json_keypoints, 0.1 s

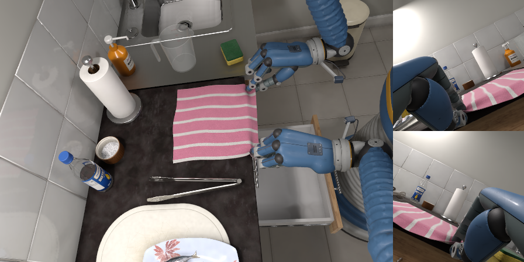R 618 -145 920, 72 14 -67, 68 -1 73, 0, tips 26 54 198, 31 78 199, 11 70 112, -18 65 99. L 621 118 921, 72 -15 -67, -68 1 -73, 0, tips 27 -56 198, 34 -79 199, 11 -71 106, -18 -67 94. Camera 645 490 1774, 18 -48 -86, -98 0 -20
{"right": {"points": [530.9, -162.2, 1000.7, 611.0, -145.3, 912.4, 624.7, -145.4, 927.1], "thumb": [26.0, 53.8, 197.7], "index": [31.5, 77.8, 198.8], "middle": [11.0, 70.2, 111.7], "ring": [-18.4, 65.4, 99.2]}, "left": {"points": [534.6, 135.3, 1002.3, 614.6, 117.8, 914.0, 628.2, 117.7, 928.6], "thumb": [27.4, -55.9, 197.6], "index": [33.7, -79.2, 199.4], "middle": [11.0, -71.2, 105.5], "ring": [-18.4, -67.4, 93.6]}}

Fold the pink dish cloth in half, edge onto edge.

{"right": {"points": [532.1, -162.2, 1000.0, 612.1, -145.4, 911.7, 625.8, -145.5, 926.3], "thumb": [28.0, 66.3, 194.6], "index": [33.5, 67.0, 194.8], "middle": [11.0, 70.2, 110.3], "ring": [-18.4, 66.3, 98.5]}, "left": {"points": [535.5, 135.2, 1000.4, 615.1, 117.8, 911.8, 628.8, 117.7, 926.3], "thumb": [29.3, -80.5, 189.1], "index": [35.9, -53.6, 187.8], "middle": [11.0, -71.2, 104.5], "ring": [-18.4, -67.9, 92.8]}}
